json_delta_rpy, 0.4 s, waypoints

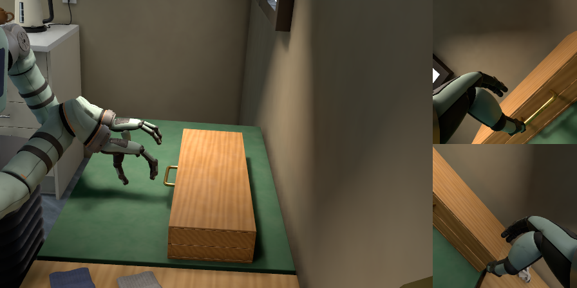R 495 -165 964, 30 3 -95, 95 8 30, 50, tips 12 8 105, 18 71 106, 3 71 105. L 484 90 925, 60 0 -80, -80 0 -60, 60, tips 13 -3 105, 18 -75 106, 4 -75 106. Base. Camera 630 -1145 1483, 3 92 -40, 100 0 8

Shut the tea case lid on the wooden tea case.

{"right": {"position": {"x": -0.1, "y": -0.2, "z": 0.0}, "thumb": {"thumb_x": 0.1, "thumb_y": -0.3, "thumb_z": 0.0}, "index": {"index_x": 0.0, "index_y": 0.5, "index_z": 0.0}, "middle": {"middle_x": 0.0, "middle_y": 0.2, "middle_z": 0.0}}, "left": {"position": {"x": -22.2, "y": 2.1, "z": 33.7}, "rotation": {"roll": 0.2, "pitch": 3.9, "yaw": 0.3}, "thumb": {"thumb_x": 0.1, "thumb_y": -0.8, "thumb_z": 0.0}, "index": {"index_x": -0.1, "index_y": 0.6, "index_z": -0.3}, "middle": {"middle_x": 0.0, "middle_y": -0.2, "middle_z": 0.0}}, "base": {"forward": -0.1, "left": 0.0, "turn_left": 0.0}}
